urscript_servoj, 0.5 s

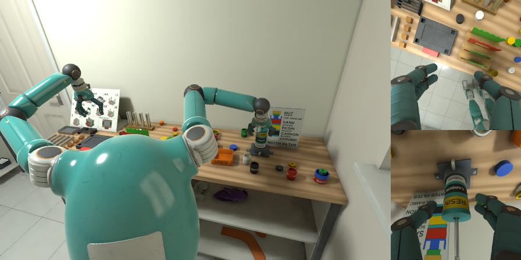R joints 114 25 110 118 114 79 -2, 357 -606 136, 43 -27 -86, 53 85 -1, 73, tips 0 -45 146, 12 44 146, -12 44 147. L joints 103 69 -55 91 -86 100 -52, 546 245 284, 25 -5 -97, -16 -99 1, 70, tips 0 44 145, 12 -43 146, -12 -43 146. Torso joints 458. Base. Camera -528 -148 708, 87 -11 -49, -16 -99 -6
servoj([1.9925, 0.4364, 1.9277, 2.0621, 1.9837, 1.3848, -0.0289]) # right
rq_move(108) # right
set_thumb([0.000, -0.045, 0.146]) # right
set_index([0.012, 0.044, 0.146]) # right
set_middle([-0.012, 0.044, 0.147]) # right
servoj([1.7899, 1.2088, -0.9679, 1.5963, -1.5083, 1.7384, -0.9136]) # left
rq_move(114) # left
set_thumb([0.000, 0.044, 0.145]) # left
set_index([0.012, -0.043, 0.146]) # left
set_middle([-0.012, -0.043, 0.146]) # left
set_torso([0.458])
set_base([0.000, 0.000, 0.0000])

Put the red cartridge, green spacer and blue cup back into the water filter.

servoj([2.0172, 0.5512, 1.8149, 2.0507, 1.8185, 1.4756, -0.0847]) # right
rq_move(106) # right
set_thumb([0.000, -0.046, 0.146]) # right
set_index([0.012, 0.045, 0.146]) # right
set_middle([-0.012, 0.045, 0.147]) # right
servoj([1.7904, 1.2078, -0.9681, 1.5964, -1.5085, 1.7387, -0.9125]) # left
rq_move(113) # left
set_thumb([0.000, 0.044, 0.146]) # left
set_index([0.012, -0.042, 0.146]) # left
set_middle([-0.012, -0.042, 0.146]) # left
